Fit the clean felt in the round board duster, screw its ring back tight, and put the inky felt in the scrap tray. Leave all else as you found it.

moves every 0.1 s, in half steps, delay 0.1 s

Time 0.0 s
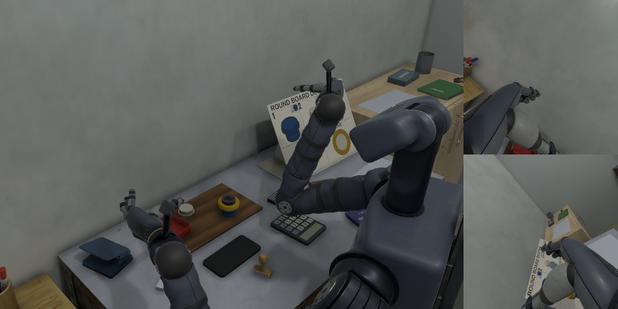C531 R557626562452520586587500549096t515488623i521606624m504606625r487607622l472604602e541695515 L453661468519511598598501481096t515512623i521394624m504394625r487393622l472396602e499724384

hold
R500496500 L500494500
R500484500e500484500 L500482500e500484500
R500466500e500468500 L500468500e502466498
R502454498e498454500 L502456498e500456500
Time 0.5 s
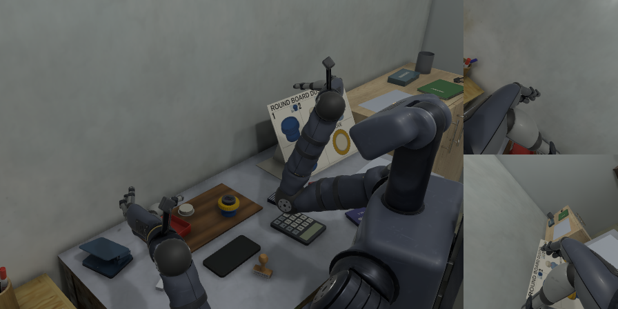C531 R557624562452520585587500549096t515488623i521606624m504606625r487607622l472604602e540694515 L452658468519511598598501481096t515512623i521394624m504394625r487393622l472396602e499723384

R502450498e496448502 L502450498e494454504
R500452500e496450502 L500450500e494456504
R500458502e500458502 L498458502e498458500
R500460500e502462500 L500462500e500460498
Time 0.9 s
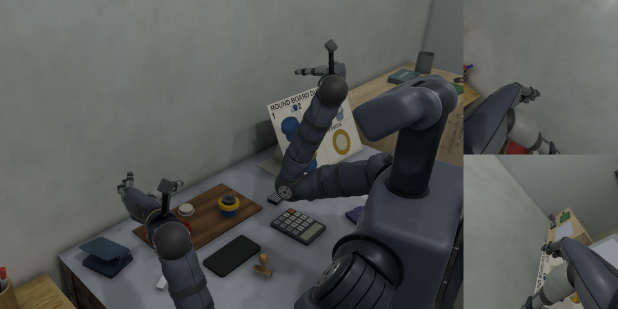C531 R557612562452520585587500549096t515488623i521606624m504606625r487607622l472604602e540681516 L452646468519511598598501481096t515512623i521394624m504394625r487393622l472396602e498711385

R500462500e502462500 L502462500e502460498
R500460498e500460500 L500460500e502460500
R500462500e500462498 L500462500e502460500
R500472500e506474496 L500472500e508466496
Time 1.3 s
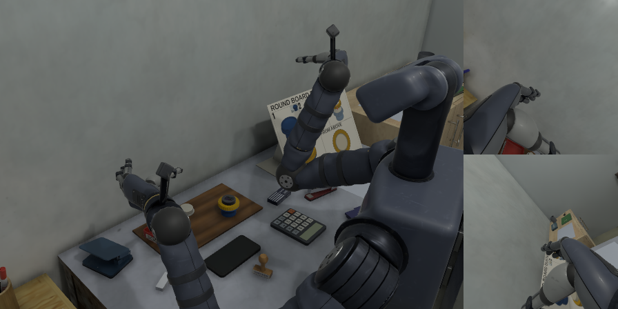C531 R557603562452520586587500549096t515488623i521606624m504606625r487607622l472604602e540672516 L453638468519511598598501481096t515512623i521394624m504394625r487393622l472396602e498702385

R500486500e506488496 L500486500e508482496
hold
R500500500
hold
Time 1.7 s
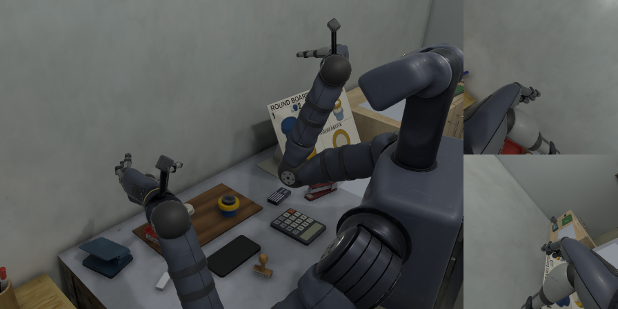C531 R557602562452520586587500549096t515488623i521606624m504606625r487607622l472604602e541671515 L452636468519511598598501481096t515512623i521394624m504394625r487393622l472396602e499700384

hold
hold
Rr500499500
Ri501500500m501500500r500482501l500495503
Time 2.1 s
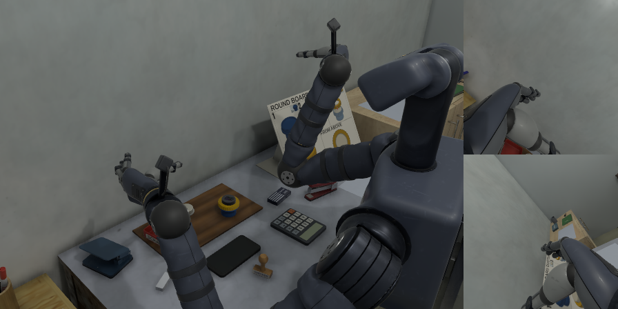C531 R557601562452520586587500549096t515488623i521606624m504606625r487606622l472604602e541671515 L453636468519511598598501481096t515512623i521394624m504394625r487393622l472396602e499699384

Ri502500500r501452490l503467506
Ri502500500m502500500r502438461l507440489
Rr502456449l507443460
Rr501482461l502470455
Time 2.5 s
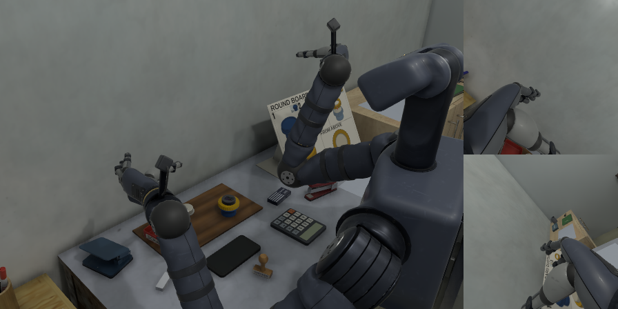C531 R557601562452520586587500549096t515488623i523605624m506606625r489547598l477555602e541671515 L452636468519511598598501481096t515512623i521394624m504394625r487393622l472396602e499699384

Rr501498481l500494469
Rl501501489
Rr500500495l501500496
Rr500500498 Lr500501500
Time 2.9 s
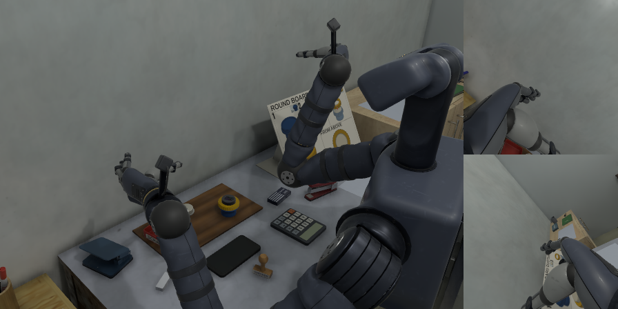C531 R557601562452520586587500549096t515488623i523606624m506606625r490540568l478539561e541671515 L452636468519511598598501481096t515512623i521394624m504394625r487393622l472396602e499699384

Rr500500498 Li501500500m501500500r500518501l500505503
Li502500500r501547490l503533506
Li502500500m502500500r502563461l507560489
Lr502544450l507558460
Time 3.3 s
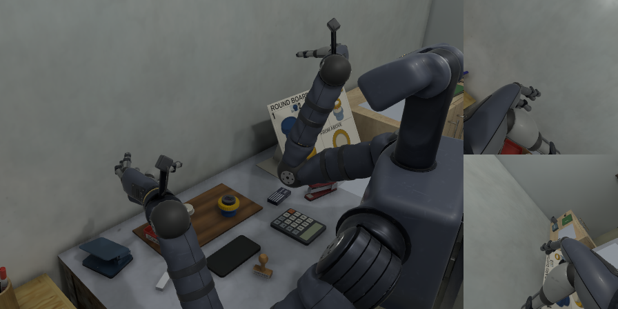C531 R557601562452520586587500549096t515488623i523606624m506606625r490540566l479539560e541671515 L452636468519511598598501481096t515512623i523395624m505394625r488442610l476431608e499699384

Lr501518457l502530455
Ll500505469
Lr501501493l501498489
Lr501500498l501500496
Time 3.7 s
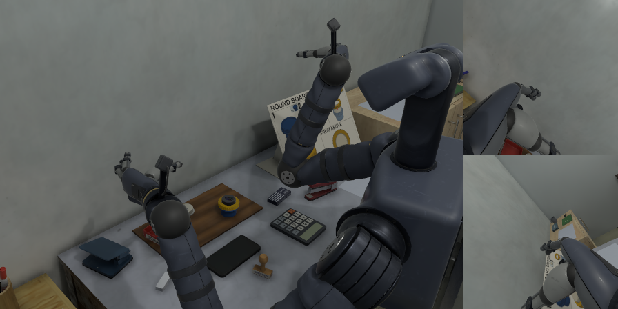C531 R557601562452520586587500549096t515488623i523606624m506606625r490540566l479539560e541671515 L452636468519511598598501481096t515512623i523394624m506394625r489460568l478461562e499699384

R502500500 Ll501500498
R506496502502504498500
R512492505506510494500
R516490507509514490500e512512507
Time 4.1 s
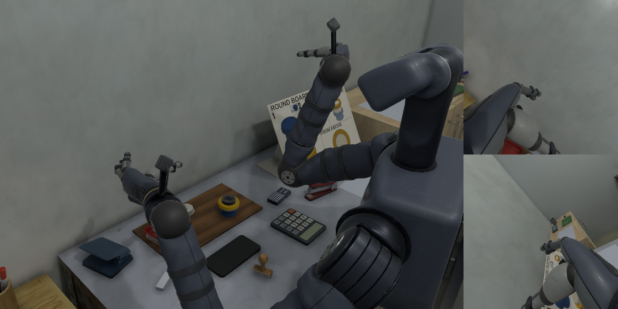C531 R558601562456519588589497546096t515488623i523606624m506606625r490540566l479539560e542671516 L452636468519511598598501481096t515512623i523394624m506394625r490460566l479461560e499699384

R522486507511518489500e514514509
R526480506515522487500e521516515
R530474504519528481500e527520518
R530470502523532477500e533524520
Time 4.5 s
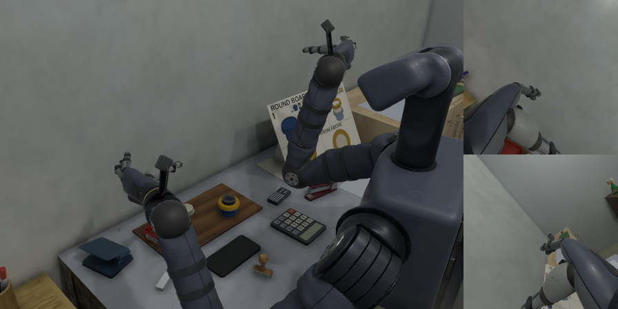C531 R565596564473513595594483529096t515488623i523606624m506606625r490540566l479539560e546674519 L452636468519511598598501481096t515512623i523394624m506394625r490460566l479461560e499699384

R528464498526534471500e539526524
R523456491530536468500e545526527
R515450481534538462500e549528527
R504446472537540456500e555528527
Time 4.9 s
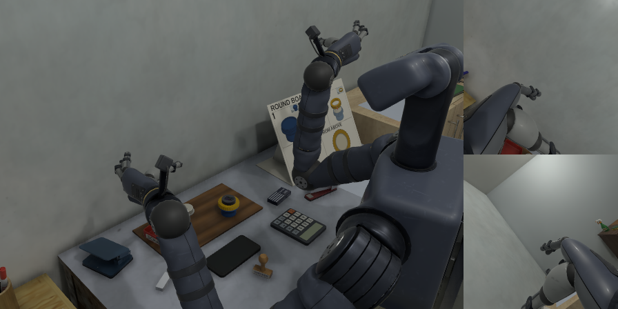C531 R571586562501495600590456497096t515488623i523606624m506606625r490540566l479539560e555680525 L452636468519511598598501481096t515512623i523394624m506394625r490460566l479461560e499699384

R486444465539542448500e562528528
R465446456543542442500e568526530
R441454450546542435500e574524530
R413468447546542427500e580520531
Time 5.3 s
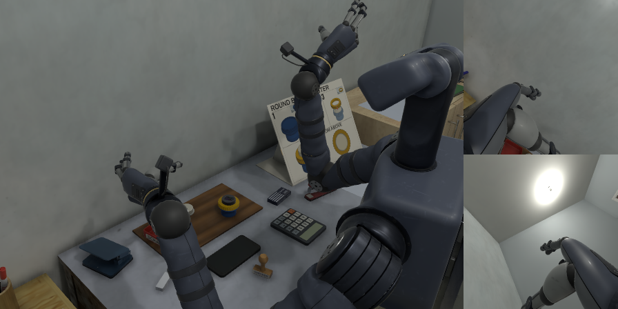C531 R564573552522459588556432454096t515488623i523606624m506606625r490540566l479539560e569685531 L452636468519511598598501481096t515512623i523394624m506394625r490460566l479461560e499699384

R387488447545540420500e584516529
R362514454545540414500e588510529
R342548465546542406500e592504529
R331588480544542400500e597498528
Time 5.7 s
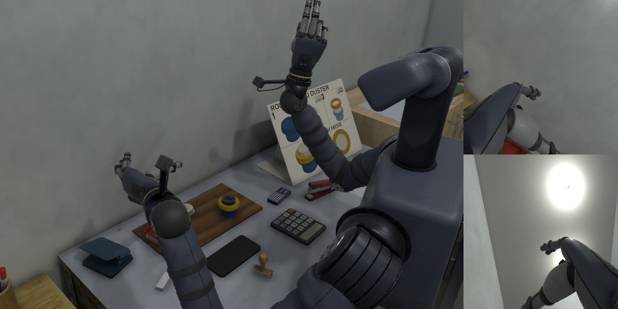C531 R534575541506422562491437423096t515488623i523606624m506606625r490540566l479539560e587688537 L452636468519511598598501481096t515512623i523394624m506394625r490460566l479461560e499699384

R334628500540540398500e597490526 L500500500
R351656515534532398500e591484523
R385656519520518405500e575482518
R421638511499502414500e557484513
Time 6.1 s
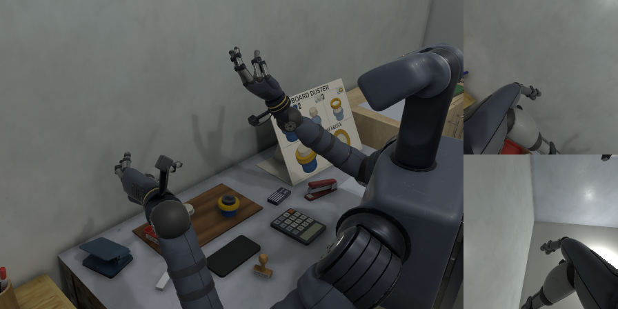C531 R500606542458422546441485420096t515488623i523606624m506606625r490540566l479539560e605686541 L452636468519511598598501481096t515512623i523394624m506394625r490460566l479461560e499699384

R450626501484494423500
R470624500476496426500
R486628501472500428500e536486508
R502630506470504430500e532482508
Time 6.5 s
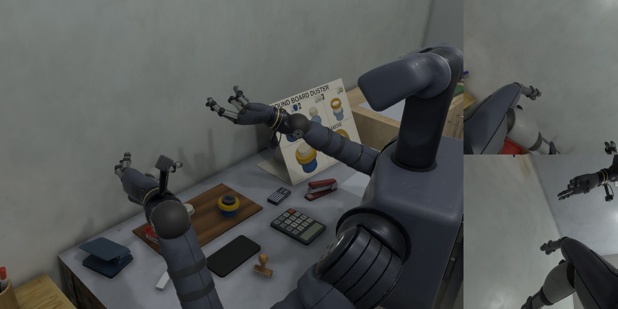C531 R492632543426457552440504420096t515488623i523606624m506606625r490540566l479539560e612684542 L452636468519511598598501481096t515512623i523394624m506394625r490460566l479461560e499699384

R512620509458508433500e523478511
R514596507441510442500e505476516
R512568505432512456500e493476520
R510550503430516466500e489476519
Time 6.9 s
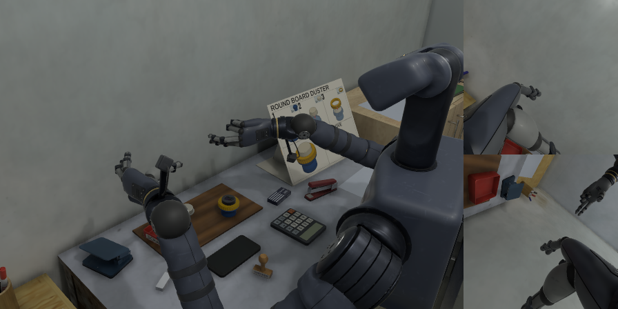C531 R494659545424521561438500422096t515488623i523606624m506606625r490540566l479539560e616679545 L453636468519511598598501481096t515512623i523394624m506394625r490460566l479461560e499700384

R512540501432520468500e487478517
R518536499436524470500e487478515
R522530497440526472500e489478515
R524526497443528473500e487480513
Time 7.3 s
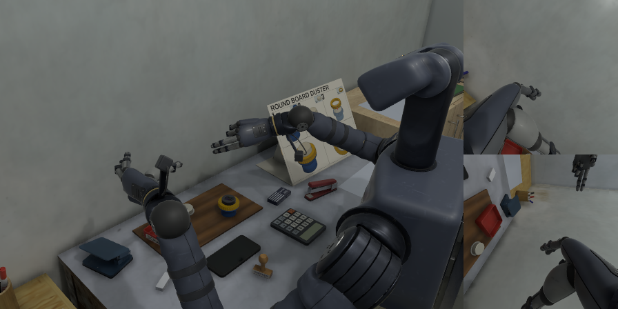C531 R498669544444564552423481439096t515488623i523606624m506606625r490540566l479539560e614674549 L452636468519511598598501481096t515512623i523394624m506394625r490460566l479461560e499699384

R524522497449530475500e489480513
R524518497453532475500e493480514
R526516496455532477500e491482510
R526512498461532480500e493482510
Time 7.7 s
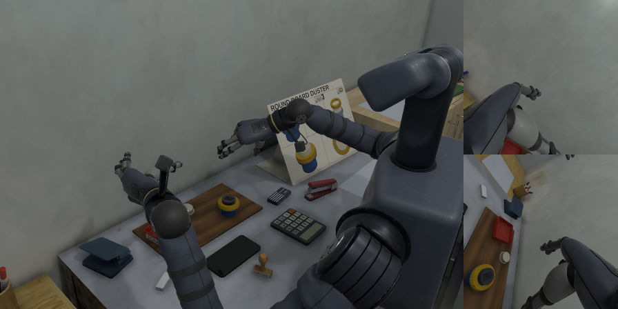C531 R505675543468589534408479467096t515488623i523606624m506606625r490540566l479539560e612670551 L452636468519511598598501481096t515512623i523394624m506394625r490460566l479461560e499699384

R524508497465532480500e493482510
R524506497469530482500e494484508
R522504499473528484500e496488506
R520502499477526487500e496488506
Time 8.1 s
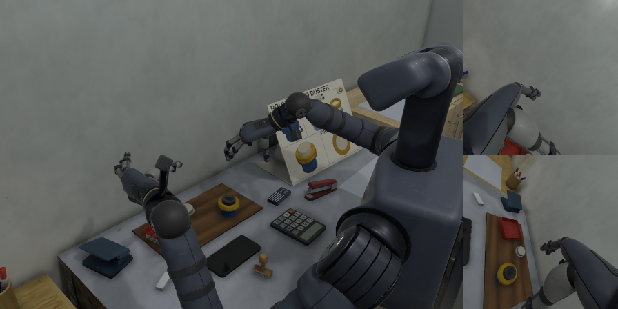C531 R511677542487598516401487494096t515488623i523606624m506606625r490540566l479539560e611667553 L452636468519511598598501481096t515512623i523394624m506394625r490460566l479461560e499699384

R518502499481524487500e496486506
R516502499483522489500e498486506
R514500501486520491500
R510500501490516491500
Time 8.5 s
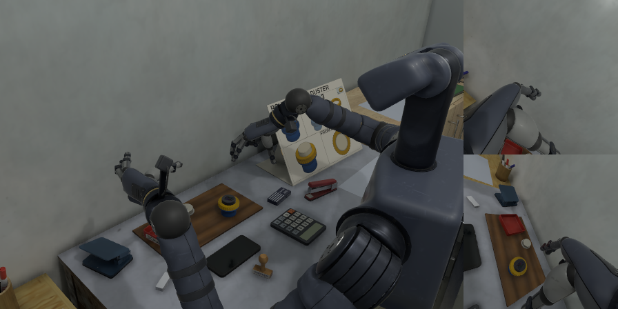C531 R515677541497600504401496512096t515488623i523606624m506606625r490540566l479539560e611664554 L452636468519511598598501481096t515512623i523394624m506394625r490460566l479461560e499699384

R508498498492510494500
R506500498494506496500
R504500500496504498500
hold
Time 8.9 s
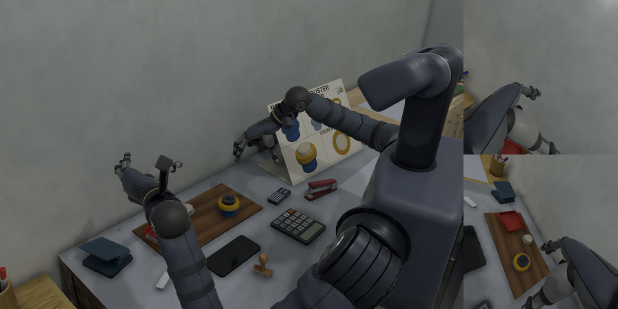C531 R516677541500600500402500518096t515488623i523606624m506606625r490540566l479539560e610664554 L452636468519511598598501481096t515512623i523394624m506394625r490460566l479461560e499699384

hold
R496502500t500501500i500498501m500499500 L502506500t500499500i501502501m500501500
R482516505t500505501i500492501m500495500 L508534502500506504500t500491501i501512501m500509500
R467532510 L516566505498510508500t500488501i500514501m500512500
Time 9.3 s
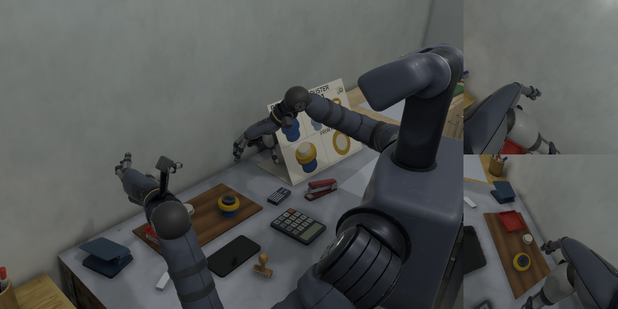C531 R515678542500600500402500518096t515489623i523603625m506605625r490540566l479539560e609665554 L453639468521511597598503479096t515510623i524398626m506396625r490460566l479461560e501701383

R455546513t500508501m500495500 L521596509497514510500t500486501i500512500m500512500
R447554515502500502500i501499500m500495500 L527612512497518512500t500489500i500510499m500512500
R447560515t500504501i500498500m500498500 L529620512497520512500t500489500i500511500m500512500
R449564515t500511502i500493501m500494501r500500498l500501498 L529620510497520512500t500494500i500505500m500512500
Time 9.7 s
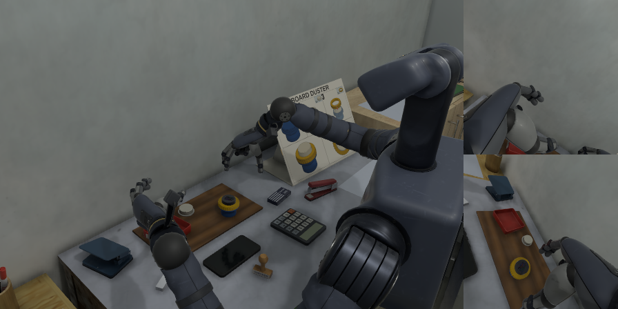C531 R504690545500600500402500518086t515497624i524597625m506599625r490540566l479539560e602671551 L459663470531516594594510467065t515494624i524415625m506413625r490460566l479461560e513707372

R457564514t500499500i500499500m500498500r500500501l500501500 L527618512497518512500t500494500i500506500m500505500e540510464
R467562510t500498499i500502500r500500501 L525610511497516512500t500496500i500503500m500504500e533510478
R482556505r500500501 L523590509499514510500t500496500e525506487
R492546502 L518568505500512508500i500502500m500503500e516504495
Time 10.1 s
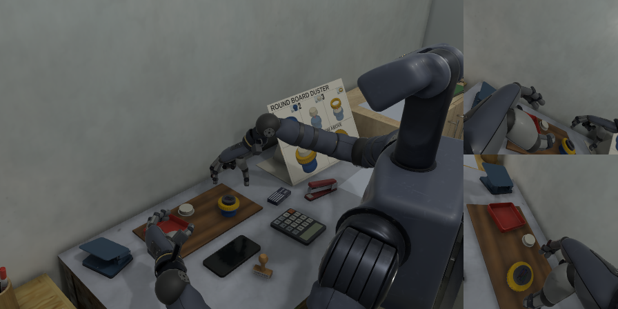C531 R497702547500600500402500518083t515498625i524596626m506596625r490540566l478539560e598675548 L465684472540520589588516456054t515488624i524420625m506419625r490460566l479461560e519708366

R498526502 L510538503t501489499i500506500m500506499r500500498l500500498
Lt500497500i500502500m500502500r500500499l500500499
Lt500501500i500499500m500499500l500500501
Lr500500501l500500501
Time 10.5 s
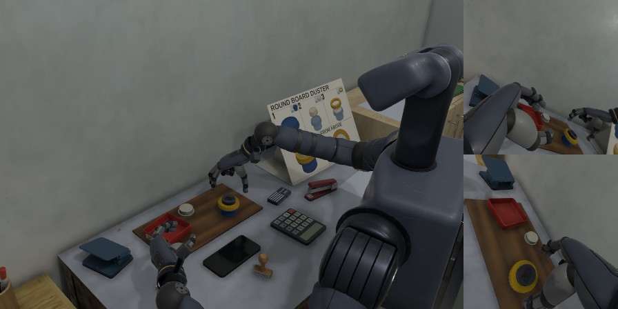C531 R496707547500600500402500518085t515497624i523597626m506597625r490540566l478540560e598677547 L467691473543521588586518453043t516482624i524424625m506423625r491460565l479461559e522709366

R500502498t500502500i500497500m500498500 Li500498500
R498514496t500507501i500498500m500497500r500500499l500500499 Li500499500m500499500
R496528494t500502500m500498500r500500499l500499500
R498542496r500501500
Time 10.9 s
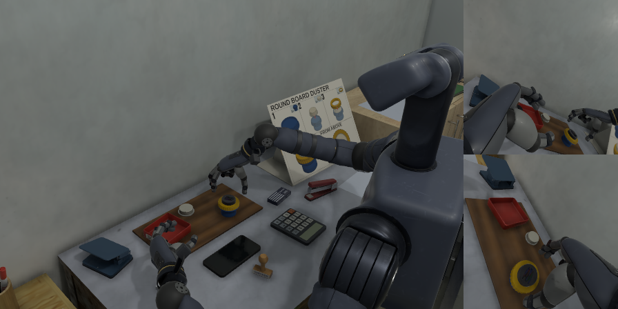C531 R496709547500600500402500518079t515501625i523595626m506594625r490540566l478540559e598678547 L467691473543521588586518453050t515486624i524421625m506421625r491460566l478461560e522709366

R498548496r500500501
R498540496
R500530498
R500516500
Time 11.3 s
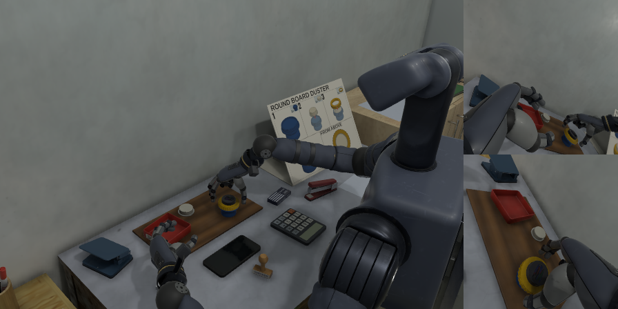C531 R496719546500600500402500518080t515500624i523595626m506594625r490540566l478539560e599682544 L467691473543521588586518453050t515486624i524421625m506421625r491460566l478461560e522709366

R500504500
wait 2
Rt500509500i500493500m500492500
Rt500512500i500489500m500488500
Rt500512500i500490500m500488500
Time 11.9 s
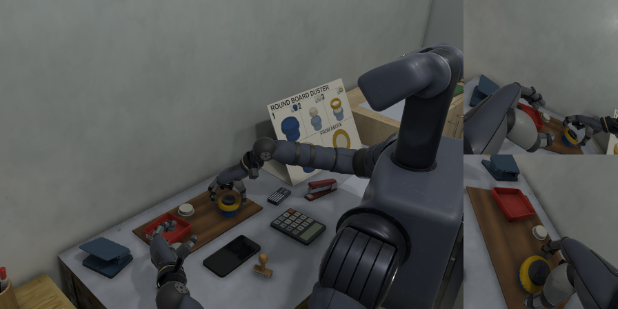C531 R496719546500600500402500518072t515504624i523591626m506590625r490540566l478539560e599682544 L467691473543521588586518453050t515486624i524421625m506421625r491460566l478461560e522709366

Rt500499500i500497500m500495500
Rt500508500r500500499l501501499
Rt501526497i499491500m500490498r500500497l501501498
Rt503542491i499483498m500483495l501500497
Rt503544490i499479498m500479495r500500497l501500497
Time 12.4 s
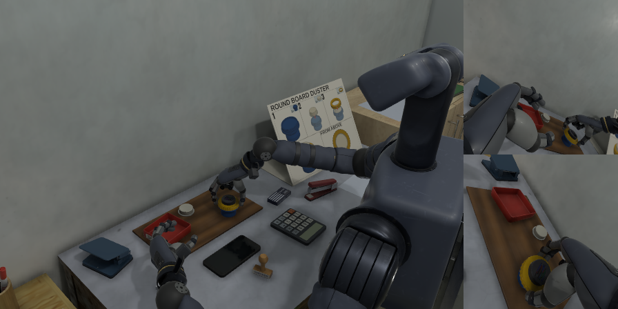C531 R496719546500600500402500518062t515509624i523586626m506585626r490540565l479539558e599682544 L467691473543521588586518453050t515486624i524421625m506421625r491460566l478461560e522709366

R500498500t504544488i498476497m500476494r500500497
R500496500r500500497l501500498
R500480498t504541489i498478497m500478495r500500497l500500498 L502500504
R498456492498502504500t503537492i498480498m500480496r500500497l500500498 L505500514
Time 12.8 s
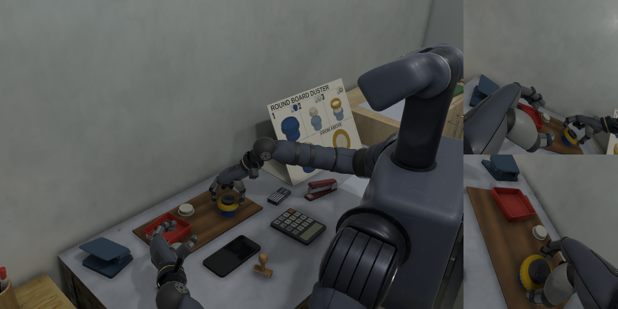C531 R496719546500600500402500518060t515510625i524586626m506585625r490540561l479539555e599681544 L467691473543521588586518453050t515486624i524421625m506421625r491460566l478461560e522709366

R493434476495502512500t502532494i499483499m500483497l500500498 L507500524
R489418453491502521500t502527496i499486499m500485498r500501497l500501498 L510500535
R484410437486502529500t502523497i499488499m500487498l500501498 L512498541
R482412427484502533500t502521497i499490499m500488498 L511498545
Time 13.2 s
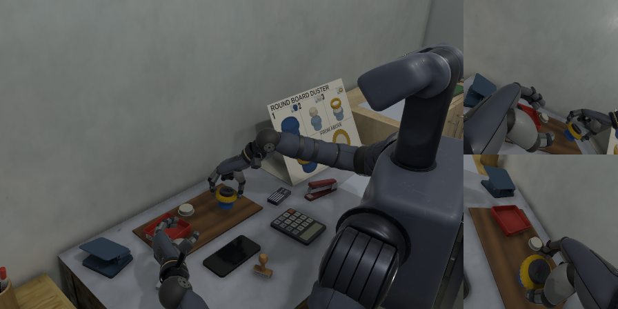C531 R494706540491599497402491520061t515510625i524586626m506585625r490540559l479540553e599680545 L468691478544521588586518453050t515486624i524421625m506421625r491460566l478461560e521710369

R479418421484502531500r499501499l500501499 L512500543
R477422417486504529500t502527496i498487499m499486497 L510502537
R473424410487508525500t502533494i498483499m499483496r500501499l500501499 L508500529
R471428406487510519500t502535493i498482499m500482496r500502499 L505498520
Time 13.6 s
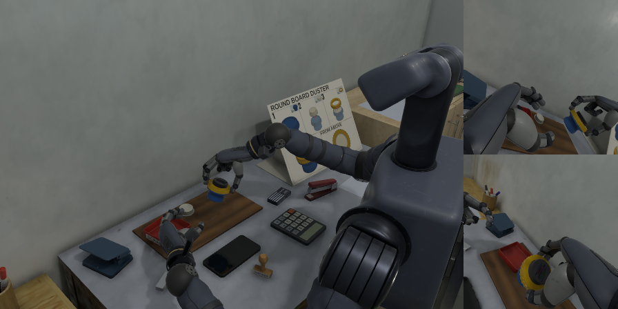C531 R488687523467594486407471524061t516509624i524586625m506585625r490541557l478541552e597684542 L470691487544521588586518453050t515486624i524421625m506421625r491460566l478461560e521710376

R470436402485518511500 L503500514
R468448402480528505500
R465466406476540501500
R467486414470552494500e393512416
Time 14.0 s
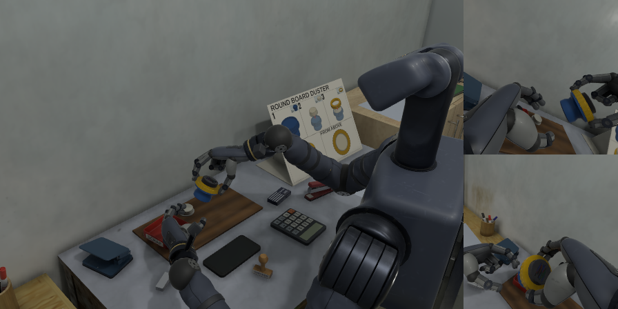C531 R480672499455587480417467545061t515509624i524585626m506584625r490543556l478542551e573692526 L471691491543521588586518453050t515486624i524421625m506421625r491460566l478461560e521710379

R474498428470552492500t502533494i499484499m500483497e408492437
R479504447475546490500e428476464
R486504467482532493500t502531495m500484497e451474483
Ri498485499
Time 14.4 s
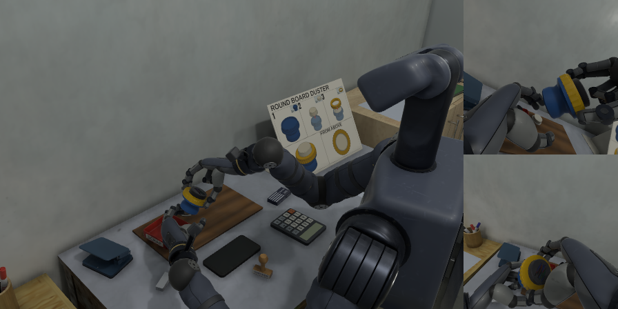C531 R475672486453586480436482575061t515509624i524586626m506584625r490543556l478542551e559690517 L471691490543521588586518453050t515486624i524421625m506421625r491460566l478461560e521710379

Rt502530495m500485497
R502500500
hold
hold
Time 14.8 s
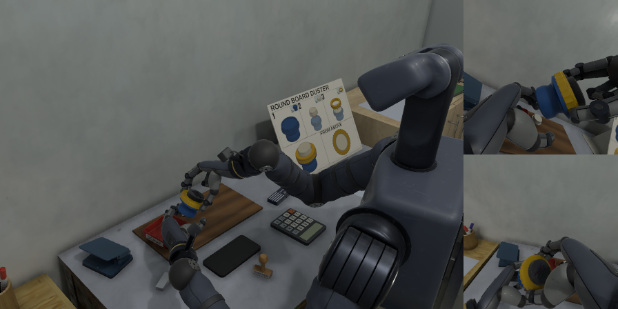C531 R475672484453586480440485579061t515509624i524586626m506585625r490543556l478542551e557688516 L471691491543521588586518453050t515486624i524421625m506421625r491460566l478461560e521710379

R498506500
R494516500e505498510
R488524499e507492518
R484530497e507496514
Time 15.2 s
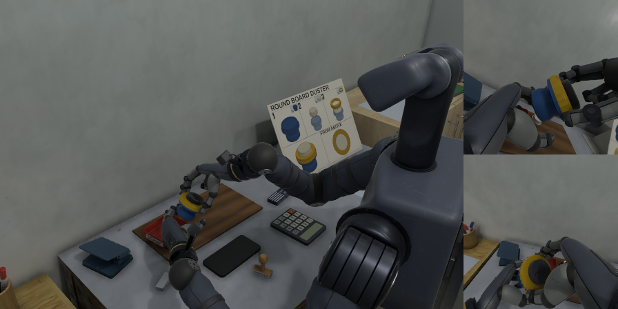C531 R473675484453586480440485579061t515509624i524586626m506585625r490543556l478542551e558687518 L471691491543521588586518453050t515486624i524421625m506421625r491460566l478461560e521710379

R484530495e506504502
R486526493e504508496
R492516496e504504496
R498506498
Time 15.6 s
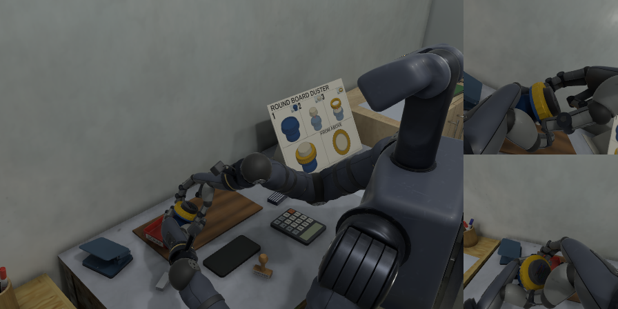C531 R470681483453586480440485579061t515509624i524586626m506585625r490543556l478542551e559688518 L471691490543521588586518453050t515486624i524421625m506421625r491460566l478461560e521710379

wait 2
Rt502532494i499484499m500484497 Lt500498500i500502500m500502500
Rt503543489i498478497m499478495 Lt500495500i500505500m500505500
Rt504544488m499478494 Lt500495500
Rt504545488 Lt500495500i500505500m500505500
